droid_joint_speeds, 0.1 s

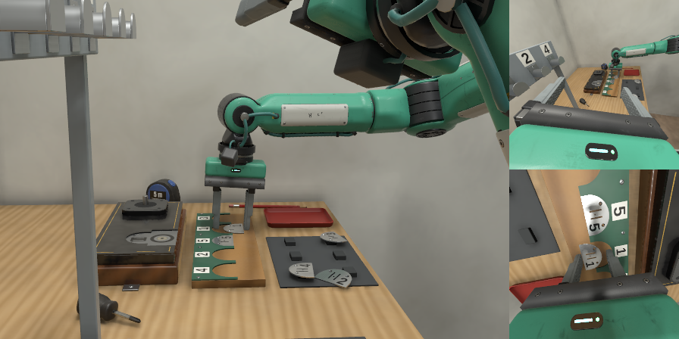R joints 44 57 -45 80 -114 87 -81, 622 -507 27, 7 1 -100, 99 8 7, 46. L joints 30 11 -6 129 68 -78 144, 526 62 362, 41 -90 -15, -87 -34 -36, 110. Torso joints 637. Camera 569 557 356, 1 -98 -21, -100 -1 1

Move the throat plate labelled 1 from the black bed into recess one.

[0.13, -0.12, -0.03, -0.18, -0.04, 0.04, -0.07, 0.58, 0.00, 0.00, 0.00, 0.01, 0.00, 0.00, 0.01, 0.00, 0.000]
